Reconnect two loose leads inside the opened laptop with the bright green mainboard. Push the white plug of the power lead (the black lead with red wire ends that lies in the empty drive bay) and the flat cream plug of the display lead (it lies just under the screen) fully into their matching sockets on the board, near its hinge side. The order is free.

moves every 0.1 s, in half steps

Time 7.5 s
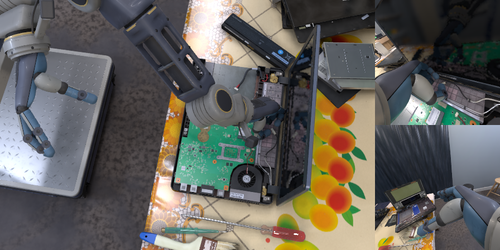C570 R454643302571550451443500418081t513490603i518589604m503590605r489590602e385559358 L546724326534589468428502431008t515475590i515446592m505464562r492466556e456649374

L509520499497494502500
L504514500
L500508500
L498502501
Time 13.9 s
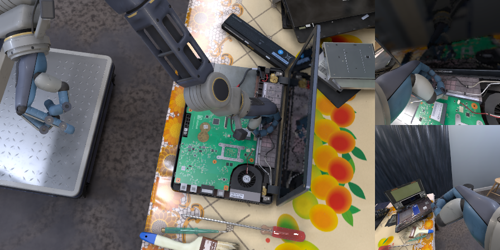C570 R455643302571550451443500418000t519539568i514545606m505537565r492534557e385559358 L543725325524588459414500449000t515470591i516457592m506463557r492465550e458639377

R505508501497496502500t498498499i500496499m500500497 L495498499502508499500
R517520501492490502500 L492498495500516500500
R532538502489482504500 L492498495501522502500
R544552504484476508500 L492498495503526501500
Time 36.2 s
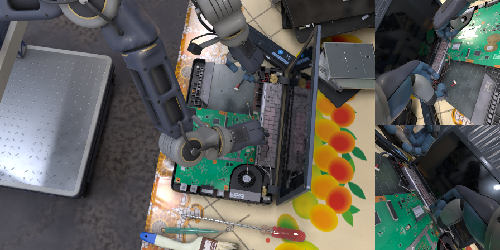C570 R536723322539591511588459524000t517537567i515541605m505537562r492534556e461637358 L528715358490599507420488558008t515475590i515446592m506463562r492466555e467618420

R498502504
R497508507
R497510507
R498506504
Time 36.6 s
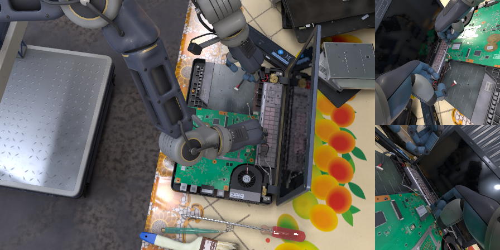C570 R535725323539591511588460524000t517537567i515541605m505537562r492534556e461638358 L528715358490599507420488558008t515475590i515446592m506463562r492466555e467618420

R498504504
hold
R498502501
hold
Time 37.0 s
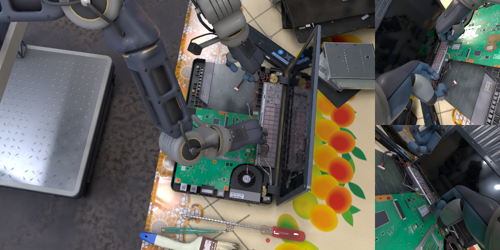C570 R535726324539591511588459524000t517537567i515541605m505537562r492534556e461638358 L528715358490599507420488558008t515475590i515446592m506463562r492466555e467618420

R498500501
Ri500499500
hold
hold
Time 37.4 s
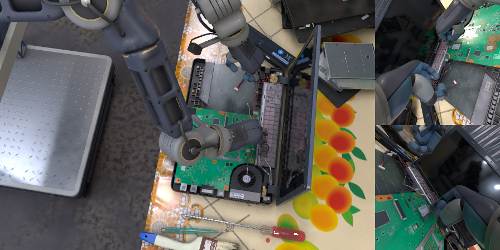C570 R535726324539591511588459524000t517537567i515541605m505537562r492534556e461639358 L528715358490599507420488558008t515475590i515446592m506463562r492466555e467618420

hold
hold
R497500499i500499500
R497502499
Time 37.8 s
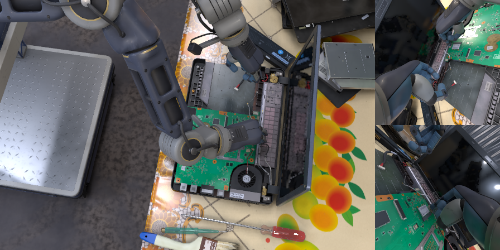C570 R535726324539591511588459524000t517537567i514541605m505537562r492534556e461639358 L528715358490599507420488558008t515475590i515446592m506463562r492466555e467618420

R497504499
R497506499
R497506499i500498499
R497506499
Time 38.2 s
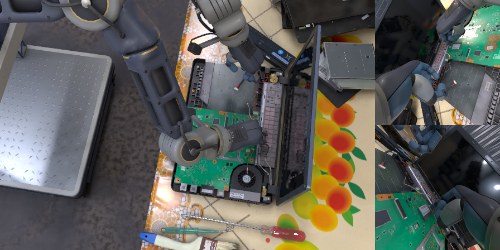C570 R535726324539591511588459524000t517537567i514541605m505537562r492534556e461639358 L528715358490599507420488558008t515475590i515446592m506463562r492466555e467618420

Ri500497499
Ri501495498
hold
Ri500497499
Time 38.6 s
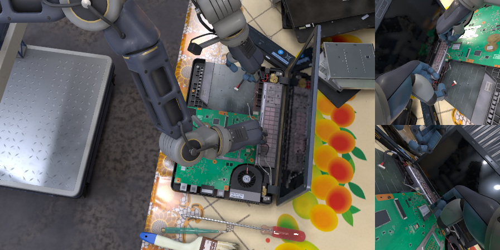C570 R536726324539591511588459524000t517537567i514541605m505537562r492534556e461639358 L528715358490599507420488558008t515475590i515446592m506463562r492466555e467618420

R496506500i500499500
hold
R498500501i500497499
R498492501i500496499
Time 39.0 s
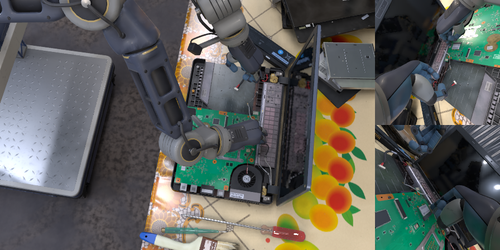C570 R535726324539591511588459524000t517537567i514541605m505537562r492534556e461639358 L528715358490599507420488558008t515475590i515446592m506463562r492466555e467618420

R496486500501492497500
R495480499502484492500
R493480497504476488500e500514469
R492482498505472485500i500502501e501524467
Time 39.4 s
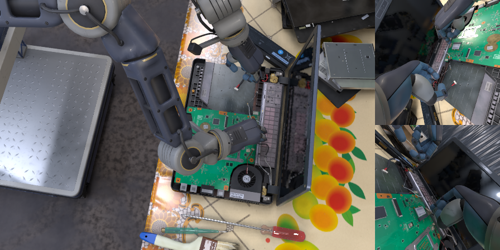C570 R535723324543589518582454534000t517537567i515538604m505537562r492534556e461639354 L528715358490599507420488558008t515475590i515446592m506463562r492466555e467618420

R491484496506474487500
R493488497505480490500
R496492498503488493500
hold
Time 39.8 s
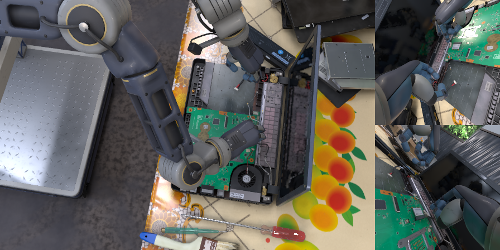C570 R534721324545585526574447543000t517537567i515540605m505537562r492534556e461642349 L528715358490599507420488558008t515475590i515446592m506463562r492466555e467618420

hold
R498498501
R498498501500502500500
R498502504498510504500
R496506505496520509500
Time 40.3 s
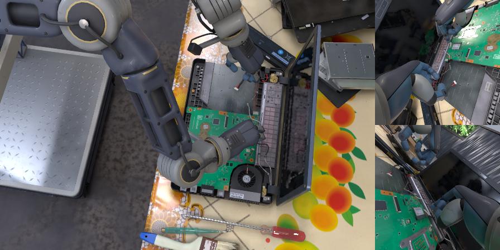C570 R534722324545586523577449539000t517537567i515540605m505537562r492534556e461642350 L528715358490599507420488558008t515475590i515446592m506463562r492466555e467618420

R495508508494526513500
R494508506495528515500
R495510508496524512500
R496510505496518509500
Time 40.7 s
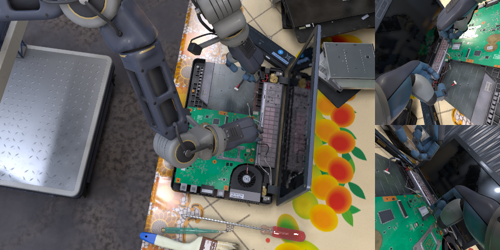C570 R533724325540591513587458526000t517537567i515540605m505537562r492534556e461637358 L528715358490599507420488558008t515475590i515446592m506463562r492466555e467618420

R497510502
R498508501
R502504499
R502500499
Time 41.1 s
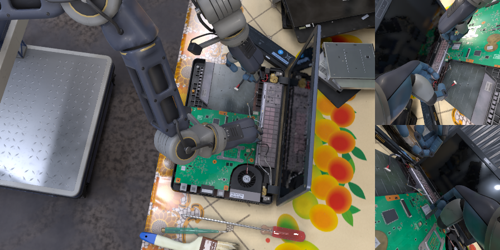C570 R533726325539591511588460524000t517537567i515540605m505537562r492534556e461637359 L528715358490599507420488558008t515475590i515446592m506463562r492466555e467618420

R502498499
R502498499
hold
R500498500
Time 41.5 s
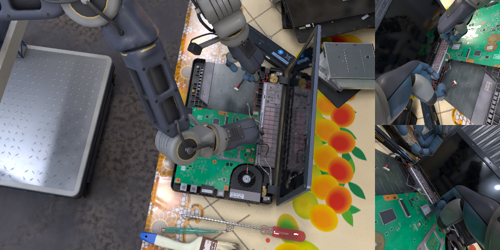C570 R533726324539591511588460524000t517537567i515540605m505537562r492534556e461638359 L528715358490599507420488558008t515475590i515446592m506463562r492466555e467618420

R500498500
hold
hold
hold
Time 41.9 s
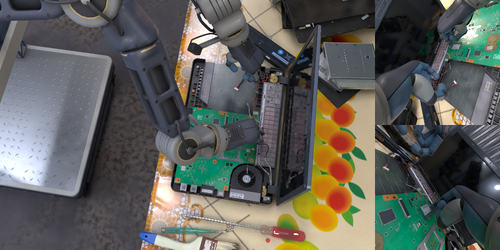C570 R534726324539591511588460524000t517537567i515540605m505537562r492534556e461638359 L528715358490599507420488558008t515475590i515446592m506463562r492466555e467618420

R500500500
Ri499501500
R500500500
hold
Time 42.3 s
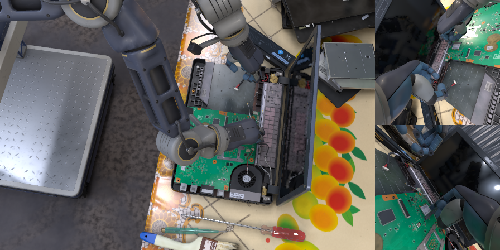C570 R534726324539591511588459524000t517537567i515538604m505537562r492534556e461638358 L528715358490599507420488558008t515475590i515446592m506463562r492466555e467618420

R501500497
hold
hold
hold
hold
